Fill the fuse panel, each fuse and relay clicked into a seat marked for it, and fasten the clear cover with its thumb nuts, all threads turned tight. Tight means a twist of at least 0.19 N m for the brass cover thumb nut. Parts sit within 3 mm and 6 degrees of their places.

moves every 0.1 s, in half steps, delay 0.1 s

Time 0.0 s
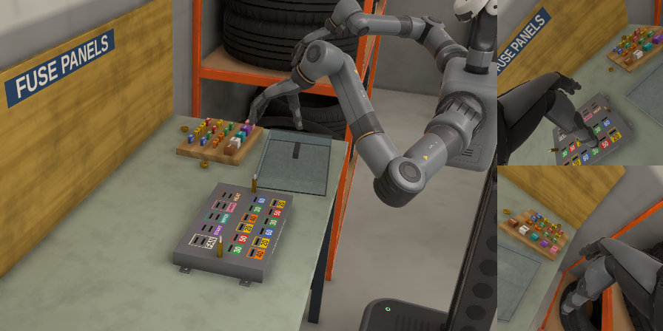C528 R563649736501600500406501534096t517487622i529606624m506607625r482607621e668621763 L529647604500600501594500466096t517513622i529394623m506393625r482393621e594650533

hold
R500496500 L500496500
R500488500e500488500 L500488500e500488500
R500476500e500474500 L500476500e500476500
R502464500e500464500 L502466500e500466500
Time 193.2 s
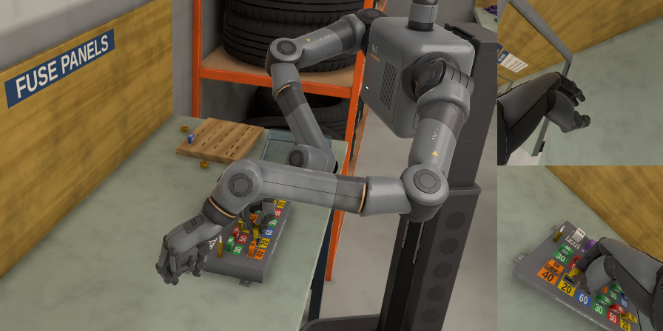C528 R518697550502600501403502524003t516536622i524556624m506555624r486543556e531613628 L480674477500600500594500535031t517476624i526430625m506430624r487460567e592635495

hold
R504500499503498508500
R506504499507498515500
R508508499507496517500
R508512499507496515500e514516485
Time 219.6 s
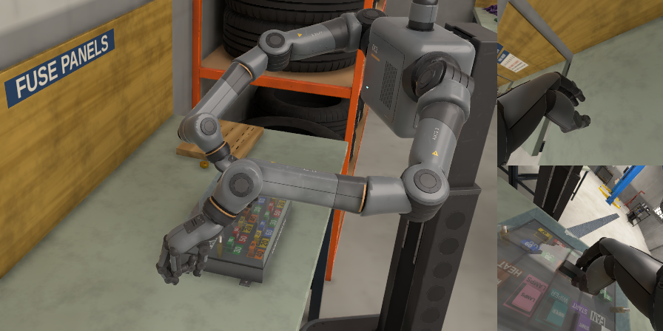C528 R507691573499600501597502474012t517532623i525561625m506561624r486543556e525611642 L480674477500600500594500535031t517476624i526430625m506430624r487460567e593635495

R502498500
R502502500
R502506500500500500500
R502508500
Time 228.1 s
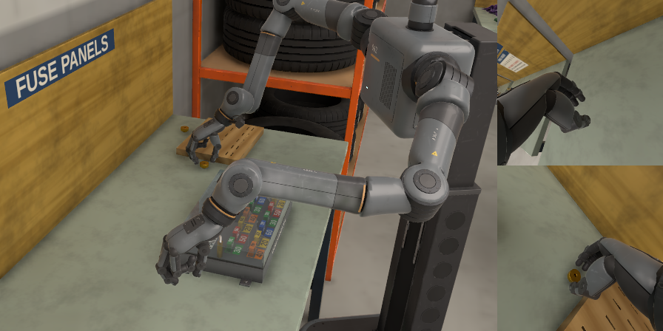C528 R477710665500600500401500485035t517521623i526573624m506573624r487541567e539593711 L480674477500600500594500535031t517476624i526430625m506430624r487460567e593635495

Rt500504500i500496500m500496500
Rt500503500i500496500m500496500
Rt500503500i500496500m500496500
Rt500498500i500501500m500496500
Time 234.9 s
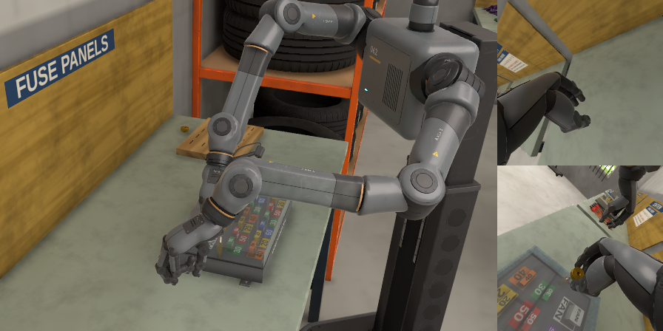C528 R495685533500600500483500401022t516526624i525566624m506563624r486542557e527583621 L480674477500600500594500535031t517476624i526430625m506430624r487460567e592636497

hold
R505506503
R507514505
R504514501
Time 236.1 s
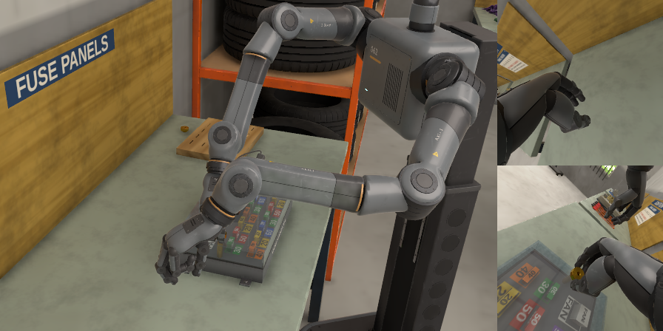C528 R495691533500600500483500401022t516526624i525566624m506563624r486542557e526588622 L480674477500600500594500535031t517476624i526430625m506430624r487460567e592636497

R500504502500504498500
R500504500500520498500
R500504500500538500500
R500502500500562500500
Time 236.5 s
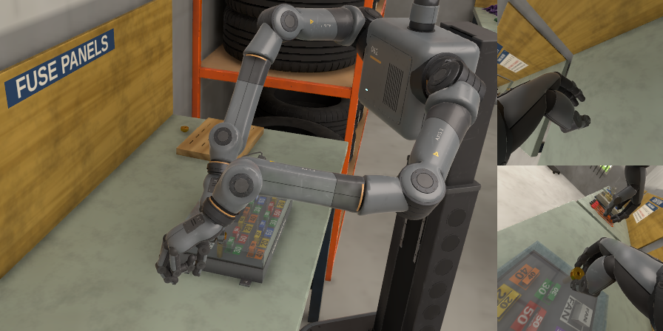C528 R495691533500600500477500403022t516526624i525566624m506562624r486542557e526588622 L480674477500600500594500535031t517476624i526430625m506430624r487460567e592636497

R498504500500582500500m500494498e491516516
R498504500500588500500e490536510
R498502502500590500500t502513497m500495499e499540492
R498504502500592500500
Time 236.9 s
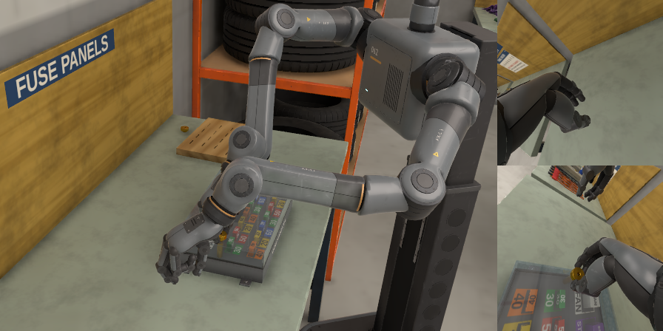C528 R495691533500600499429500429022t516525624i525566624m506562624r486542557e524590624 L480674477500600500594500535031t517476624i526430625m506430624r487460567e592636497

R498504500502590500500
R498504500502590500500
R498504500500588502500
R500504500500572502500
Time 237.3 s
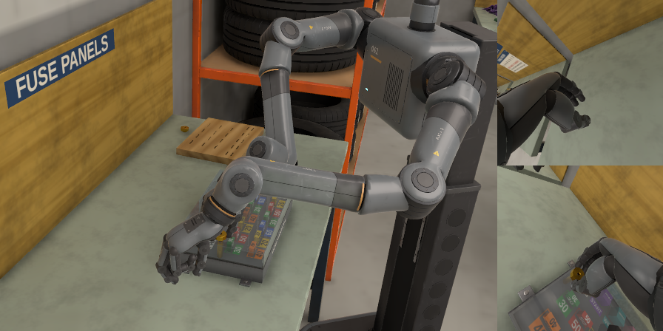C528 R496691534501600500401501489022t516525624i525565624m506562625r486542557e529598616 L480674477500600500594500535031t517476624i526430625m506430624r487460567e592636498

R500502500502552500500e530550473
R498504500502530500500
R498504502
hold
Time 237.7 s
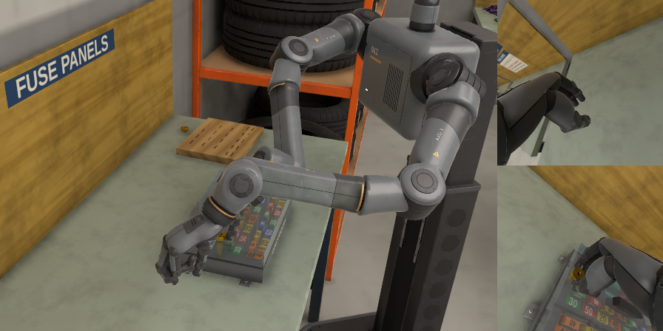C528 R496691534500600500404500529022t516525624i525565624m506562625r486542557e535607610 L480674477500600500594500535031t517476624i526430625m506430624r487460567e592636498

hold
R498502500t502510498i500498500m500496499
Rt501503500i500499500m500499500e499510504
R498500500t500499500i500501500m500501500
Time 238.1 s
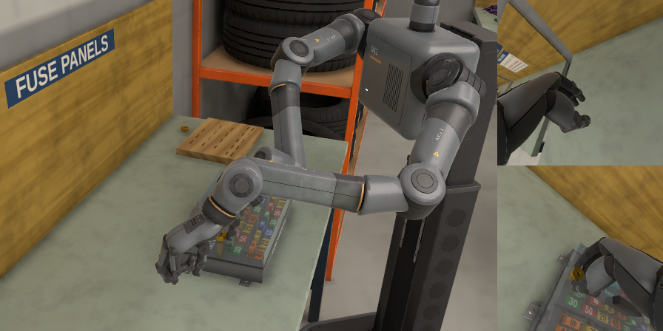C528 R496691534500600500405500530022t516525624i525566624m506562625r486542557e535607610 L480674477500600500594500535031t517476624i526430625m506430624r487460567e592636497

Rt500499500i500501500m500501500e497510509
R500498500t500499500i500502500m500502500
R500494500t500498500i500503500m500503500e496510511
R500478500498498500500t500496500i501505500m500507500r500499502e487504518
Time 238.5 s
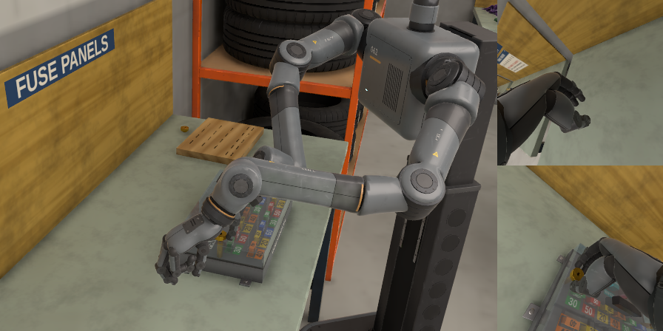C528 R496690534500600500405500530026t516523624i525567624m506564625r486542557e534609611 L480674477500600500594500535031t517476624i526430625m506430624r487460567e592636497

R497462507500496500500t500499500i500501500m500505500r500499504
R492456536500492500500t501498499i500503500m500507499r500499505
R487460569500490500500r500499506
R481478592500490500500t501499500m500503500r500499505
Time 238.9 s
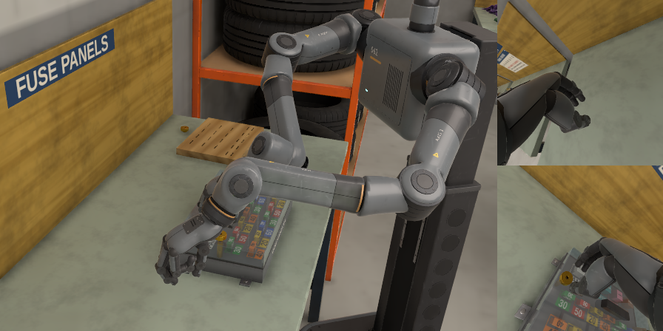C528 R495684537500600500404500527033t516521624i526570624m506570625r487541560e529606617 L480674477500600500594500535031t517476624i526430625m506430624r487460567e592636497

R479498605500490498500r500499504e453472603
R480508611500490498500i500501500r500500503e463472604 Le500498500
R482506609500492500500t500501500e473476604
R482506609502492500500r500500501e483480602
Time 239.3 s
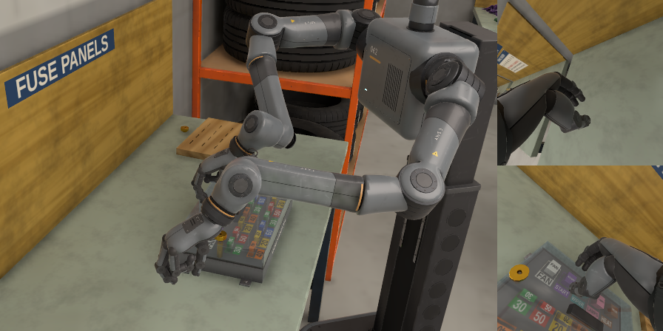C528 R490682562500600499402500518036t517520624i526573624m506573625r487540566e518599639 L480674477500600500594500535031t517476624i526430625m506430624r487460567e592636497

R482506607502490500500e492482599
R480506607500490500500e500478597
R480506607500492498500
R480506607502492498500
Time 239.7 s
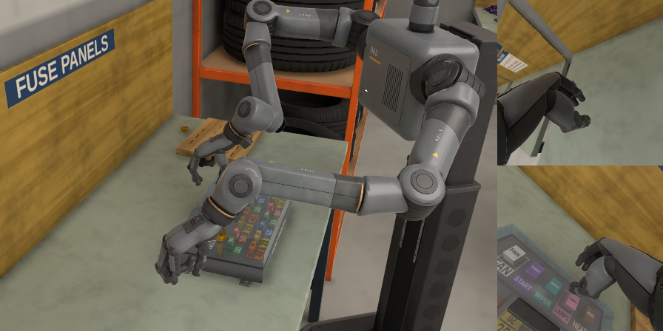C528 R485683585499600499401499511036t517520624i526573624m506573625r487540567e515595662 L480674477500600500594500535031t517476624i526430625m506430624r487460567e592636497

R482508609502490500500e522484596
R480506607500490500500e530480592
R480506607500490500500e538484591
R480508607500490500500e543488586
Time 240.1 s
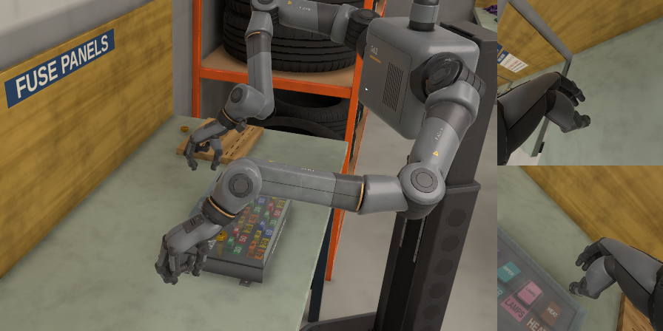C528 R480685609500600500400500504036t517520624i526573624m506573625r487540567e520591683 L480674477500600500594500535031t517476624i526430625m506430624r487460567e592636497

R480506609500492500500e548488581
R480506609500492500500e551488572
R480506607500490500500
R480506607500490500500
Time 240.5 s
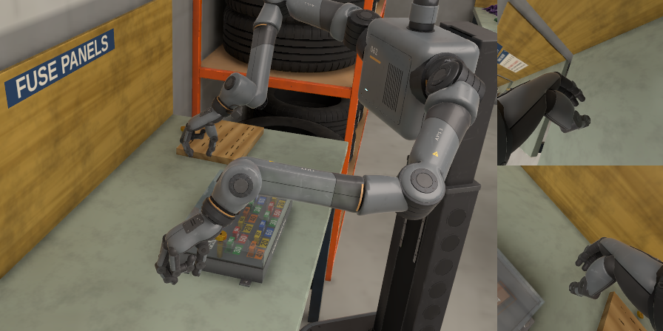C528 R475686633500600500400500497036t517520624i526573624m506573625r487540567e530588702 L480674477500600500594500535031t517476624i526430625m506430624r487460567e592636497

R480506609500492500500
R480506607500492500500
R479506605500490500500
R482506607500490500500e541488527
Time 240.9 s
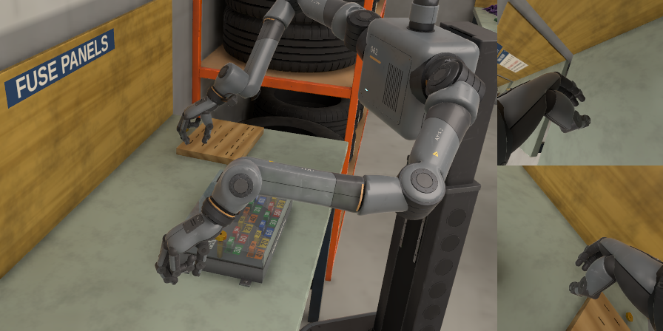C528 R471687656500600500401500489036t517520624i526573624m506573625r487540567e542587714 L480674477500600500594500535031t517476624i526430625m506430624r487460567e592636497

R480504607500490500500
R479504605500492500500
R480508609502492500500
R480506609500490500500
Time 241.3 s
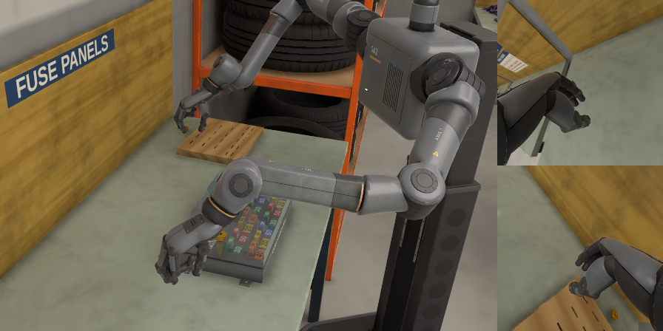C528 R466689680500600500402500482036t517520624i526573624m506573625r487540567e550585720 L480674477500600500594500535031t517476624i526430625m506430624r487460567e592636497

R479506605500490500500
R480506607500492500500
R479506605500492500500
R479504605500490502500e480508489
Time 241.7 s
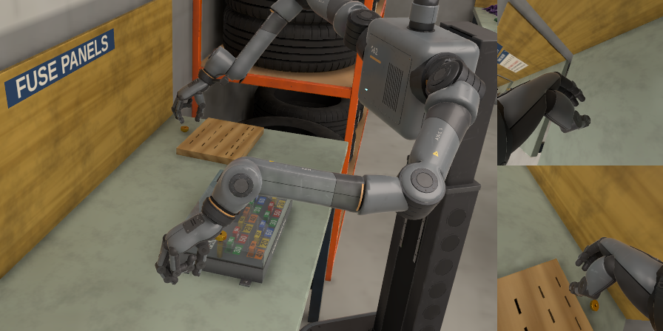C528 R461690704500600499403500475036t517520624i526573624m506573625r487540567e551584720 L480674477500600500594500535031t517476624i526430625m506430624r487460567e592636497

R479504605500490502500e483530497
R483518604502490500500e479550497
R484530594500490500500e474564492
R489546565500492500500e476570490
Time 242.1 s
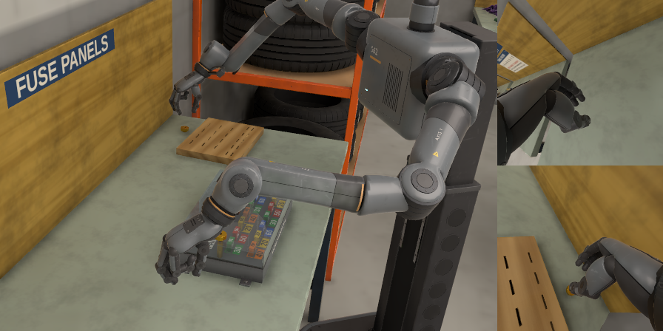C528 R456693727500600500406500467036t517520624i526573624m506573625r487540567e547590718 L480674477500600500594500535031t517476624i526430625m506430624r487460567e592636497

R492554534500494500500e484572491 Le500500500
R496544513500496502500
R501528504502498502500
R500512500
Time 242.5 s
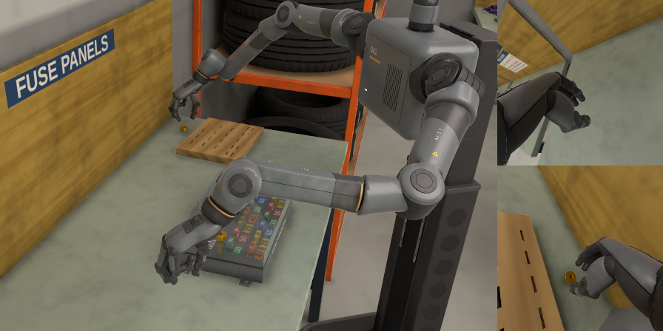C528 R455703733500600499407500463036t517520624i526573624m506573625r487540567e543604716 L480674477500600500594500535031t517476624i526430625m506430624r487460567e592636497

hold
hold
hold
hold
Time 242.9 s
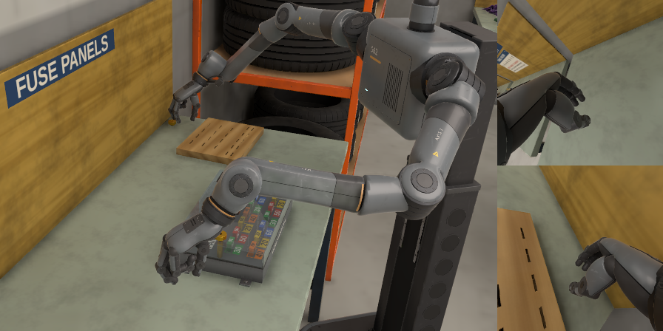C528 R455704733500600500407500463036t517520624i526573624m506573625r487540567e542606715 L480674477500600500594500535031t517476624i526430625m506430624r487460567e592636497

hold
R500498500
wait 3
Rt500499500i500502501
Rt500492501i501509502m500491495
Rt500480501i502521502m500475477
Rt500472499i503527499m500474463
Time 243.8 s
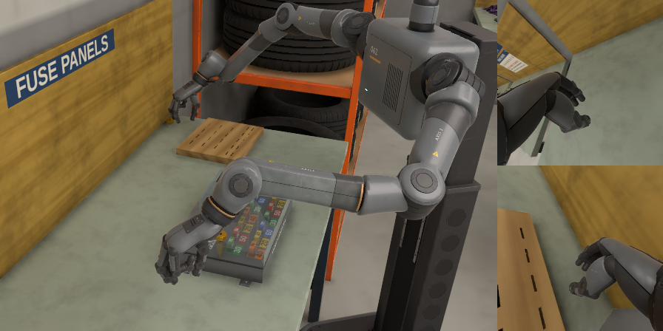C528 R455704733500600500407500463038t517519624i526576626m506571624r487540567e542606715 L480674477500600500594500535031t517476624i526430625m506430624r487460567e592636497

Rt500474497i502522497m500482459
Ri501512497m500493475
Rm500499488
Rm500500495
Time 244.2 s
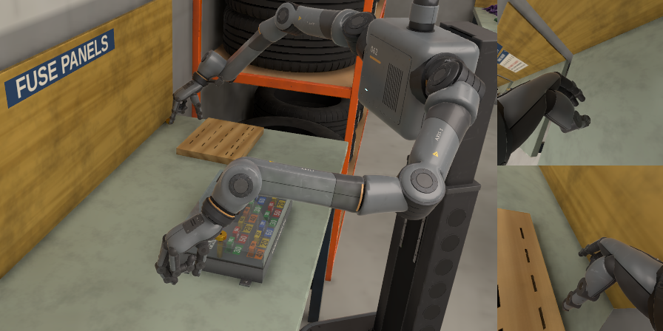C528 R455704733500600500407500463068t517489623i529604624m506544580r487540567e542606715 L480674477500600500594500535031t517476624i526430625m506430624r487460567e592636497

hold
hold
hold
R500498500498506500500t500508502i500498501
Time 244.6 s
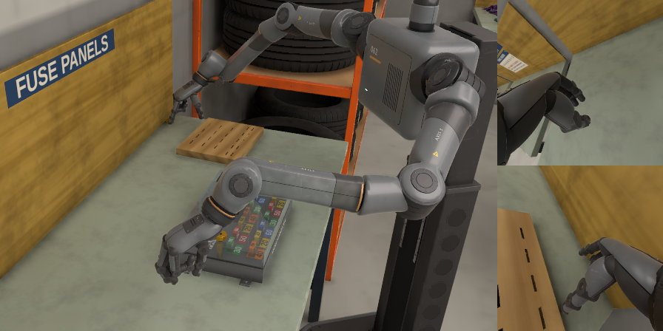C528 R455704733500600500407500463071t517487622i529605624m506544575r487540567e542606715 L480674477500600500594500535031t517476624i526430625m506430624r487460567e592636497

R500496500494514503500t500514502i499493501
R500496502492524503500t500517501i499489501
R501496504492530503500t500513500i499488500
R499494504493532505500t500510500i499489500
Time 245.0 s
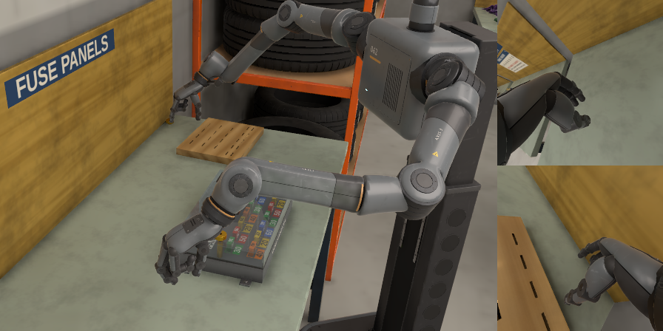C528 R455704734498600496403497475051t517502624i528596625m506544575r487540567e544604717 L480674477500600500594500535031t517476624i526430625m506430624r487460567e592636497

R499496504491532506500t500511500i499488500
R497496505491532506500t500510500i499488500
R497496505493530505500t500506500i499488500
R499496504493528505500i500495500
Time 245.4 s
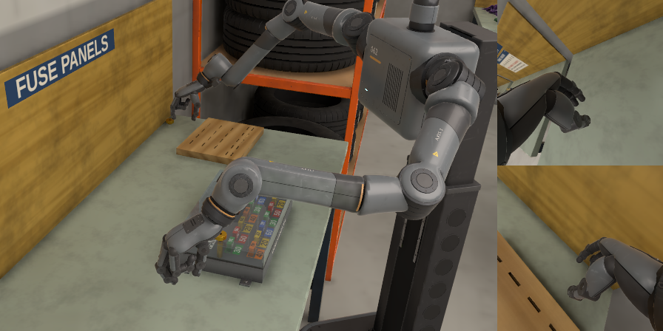C528 R454702734492599491400492500032t517514624i527581625m506544575r487540567e548602720 L480674477500600500594500535031t517476624i526430625m506430624r487460567e592636497

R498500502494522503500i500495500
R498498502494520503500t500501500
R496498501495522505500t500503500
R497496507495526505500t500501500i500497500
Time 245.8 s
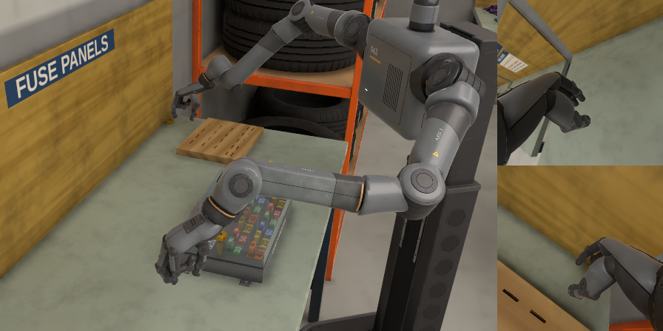C528 R454702735488598487402491518027t517516624i526575625m506544575r487540567e554605724 L480674477500600500594500535031t517476624i526430625m506430624r487460567e592636497

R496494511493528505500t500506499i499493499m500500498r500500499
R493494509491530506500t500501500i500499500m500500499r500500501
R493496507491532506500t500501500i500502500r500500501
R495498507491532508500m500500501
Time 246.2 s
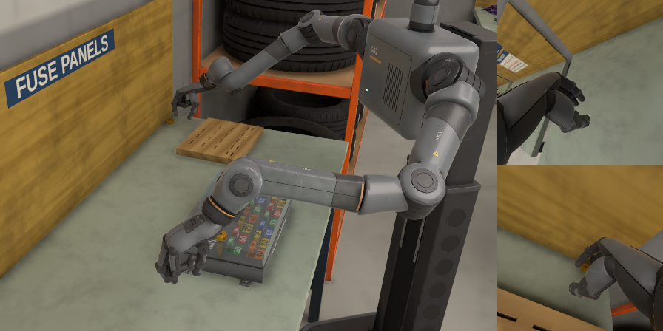C528 R453702736482597485409489540022t517519623i526571625m506544574r487540567e562614727 L480674477500600500594500535031t517476624i526430625m506430624r487460567e592636497

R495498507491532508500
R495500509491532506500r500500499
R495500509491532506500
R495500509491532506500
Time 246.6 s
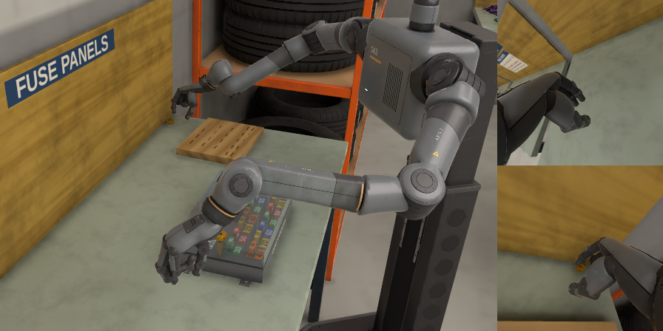C528 R451701738474595484422489562024t517519624i526574625m506544575r487540567e566622726 L480674477500600500594500535031t517476624i526430625m506430624r487460567e592636497

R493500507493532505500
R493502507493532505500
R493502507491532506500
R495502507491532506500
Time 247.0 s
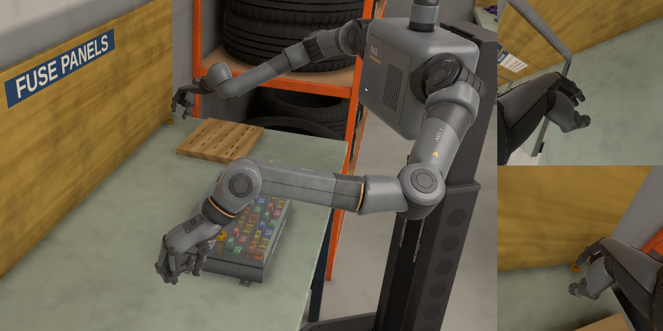C528 R450702740467593485438490578024t517519624i526574625m506544575r487540566e567629724 L480674477500600500594500535031t517476624i526430625m506430624r487460567e592636497

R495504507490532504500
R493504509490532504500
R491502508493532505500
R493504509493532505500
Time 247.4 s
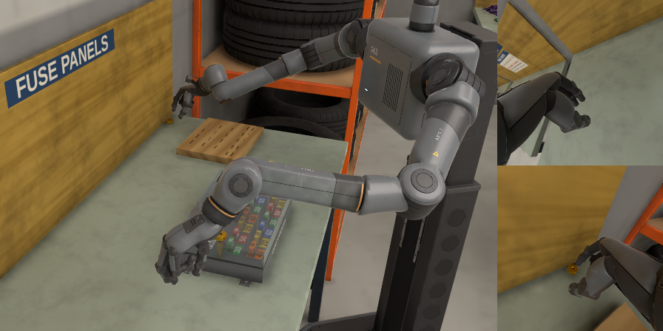C528 R448702742460591488462496592024t517519624i526574625m506544575r487540566e565634721 L480674477500600500594500535031t517476624i526430625m506430624r487460567e592636497

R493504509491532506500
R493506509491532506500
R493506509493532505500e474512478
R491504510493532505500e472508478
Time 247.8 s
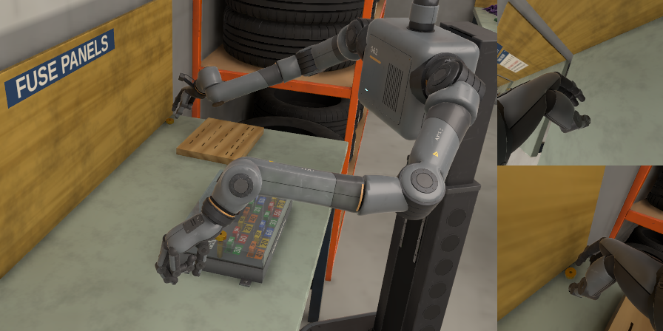C528 R447703744453588492486501599024t517519624i526574625m506544575r487540566e561639716 L480674477500600500594500535031t517476624i526430625m506430624r487460567e592636497

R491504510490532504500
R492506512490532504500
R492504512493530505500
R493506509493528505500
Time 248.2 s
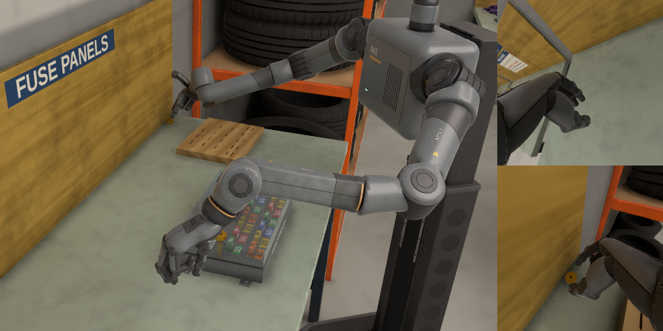C528 R444704747449586499510508599024t517519624i526574625m506544575r487540566e555641710 L480674477500600500594500535031t517476624i526430625m506430624r487460567e592636497

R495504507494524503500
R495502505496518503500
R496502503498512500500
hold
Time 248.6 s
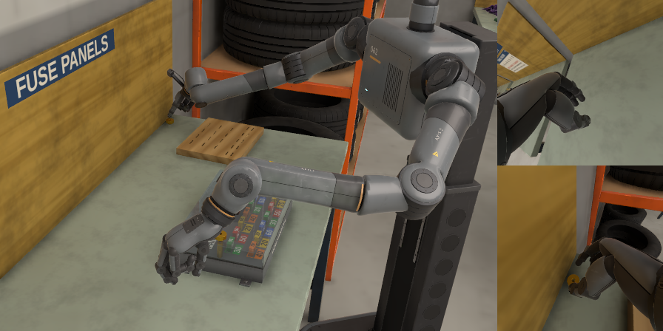C528 R443705748447585503525512596024t517519624i526574625m506544575r487540566e549642705 L480674477500600500594500535031t517476624i526430625m506430624r487460567e592636497

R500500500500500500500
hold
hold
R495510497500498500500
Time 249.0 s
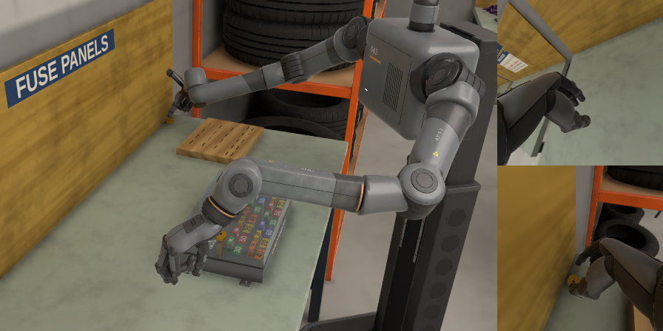C528 R443705749447585504527512596024t517519624i526574625m506544575r487540566e548642704 L480674477500600500594500535031t517476624i526430625m506430624r487460567e592636497

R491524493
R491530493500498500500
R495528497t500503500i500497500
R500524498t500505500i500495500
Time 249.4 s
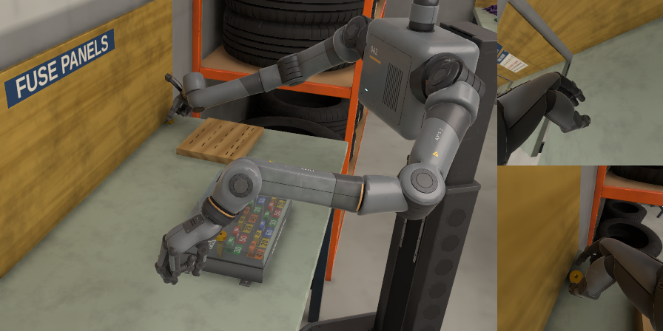C528 R441710747447585503525512596024t517519624i526574625m506544575r487540566e545643700 L480674477500600500594500535031t517476624i526430625m506430624r487460567e592636497

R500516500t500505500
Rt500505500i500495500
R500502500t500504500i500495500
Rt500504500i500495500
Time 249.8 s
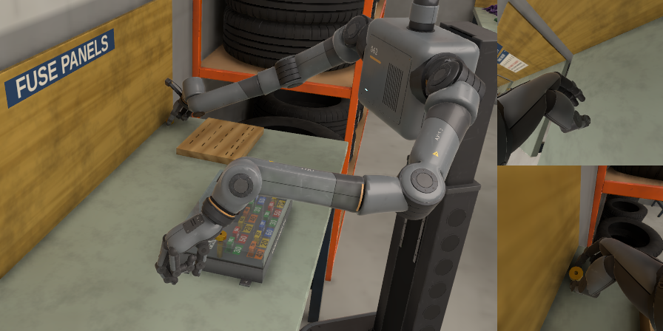C528 R441714747447585503525512596015t517524624i525568625m506544575r487540566e543644697 L480674477500600500594500535031t517476624i526430625m506430624r487460567e592636497

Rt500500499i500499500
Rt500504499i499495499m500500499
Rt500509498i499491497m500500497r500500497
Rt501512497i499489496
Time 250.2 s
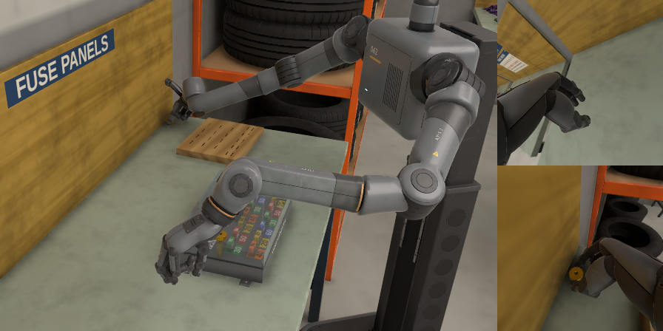C528 R441714747447585503525512596014t517525623i525566625m506544574r487540566e543644697 L480674477500600500594500535031t517476624i526430625m506430624r487460567e592636497

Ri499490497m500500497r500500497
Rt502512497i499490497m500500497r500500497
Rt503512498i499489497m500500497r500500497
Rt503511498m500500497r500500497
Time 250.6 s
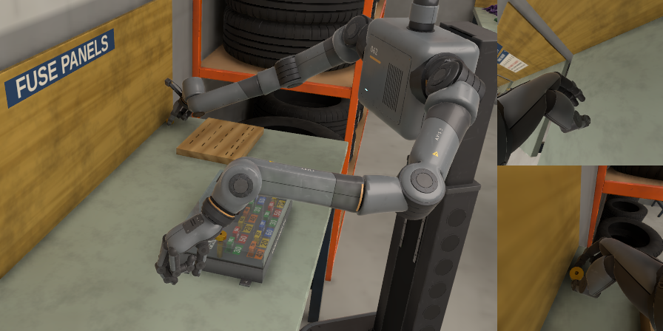C528 R441714747447585503525512596012t516526623i525566625m506544570r487540562e543644697 L480674477500600500594500535031t517476624i526430625m506430624r487460567e592636497

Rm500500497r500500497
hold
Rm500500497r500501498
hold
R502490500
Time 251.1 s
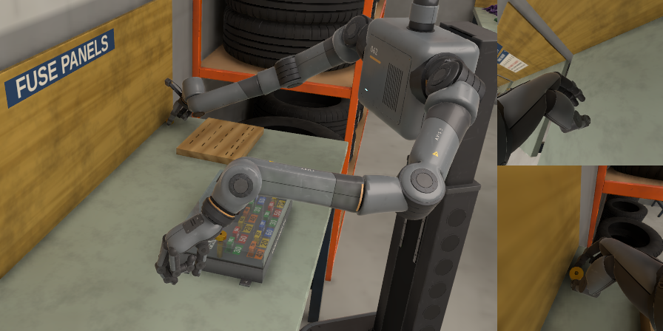C528 R441714747447585503525512596012t516526623i525566625m506544566r487541558e543644697 L480674477500600500594500535031t517476624i526430625m506430624r487460567e592636497

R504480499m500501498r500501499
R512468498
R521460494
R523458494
